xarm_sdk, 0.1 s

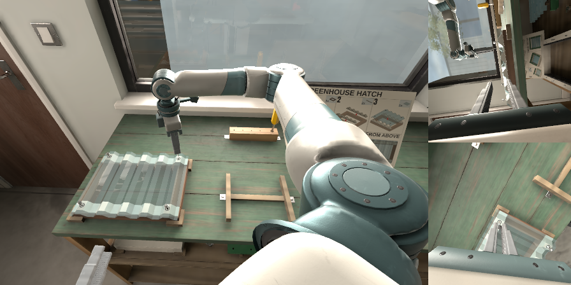R 575 -326 109, -2 1 -100, -89 46 2, 11. L 440 29 68, 67 -74 1, 0 0 -100, 40. Base. Head -45 44. Camera 112 -59 644, 51 -51 -70, -71 -71 0
right.set_servo_cartesian([575.3, -325.8, 109.3, 178.8, 0.2, -117.6])
right.set_gripper_position(73)
left.set_servo_cartesian([440.2, 29.0, 67.6, -89.7, 0.0, -137.6])
left.set_gripper_position(267)
base.move(0.0, 0.0, 0.0)
head.move(-45.1, 44.0)

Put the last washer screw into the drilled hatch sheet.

right.set_servo_cartesian([574.7, -326.4, 107.2, 178.9, 0.3, -117.6])
right.set_gripper_position(0)
left.set_servo_cartesian([440.3, 29.1, 67.6, -89.7, 0.0, -137.6])
base.move(-0.1, 0.0, 0.0)
